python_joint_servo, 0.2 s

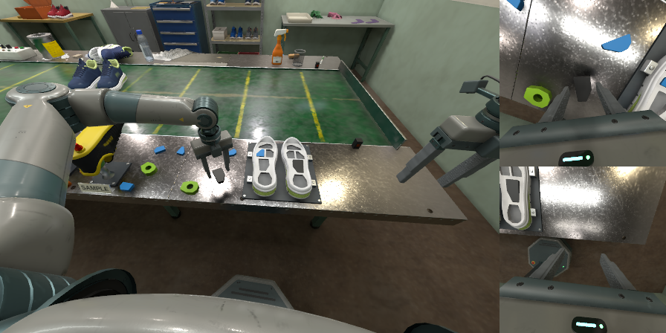R joints -45 109 58 126 -72 91 -129, 440 -393 207, 0 0 -100, 0 -100 0, 88. L joints 91 43 -100 118 -94 82 -69, 527 193 32, 0 0 -100, 59 -81 0, 66. Torso joints 714. Base. Head 8 49. Camera 132 10 550, 64 9 -76, 14 -99 0
right.servo_j([-0.781, 1.909, 1.010, 2.194, -1.265, 1.589, -2.248])
right.gripper.move(0.088)
left.servo_j([1.591, 0.743, -1.746, 2.052, -1.635, 1.423, -1.198])
left.gripper.move(0.066)
torso.move(0.714)
base.move(0.000, 0.000, 0.000)
head.move(0.140, 0.863)

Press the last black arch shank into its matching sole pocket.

left.servo_j([1.573, 0.740, -1.754, 2.049, -1.657, 1.411, -1.194])
head.move(0.138, 0.862)
